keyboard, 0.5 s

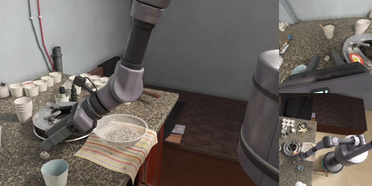R -237 406 616, -80 60 -5, -7 0 100, 50. Camera 470, 1 39 92, 100 -4 0

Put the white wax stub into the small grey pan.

> a14 f37 s1 x12
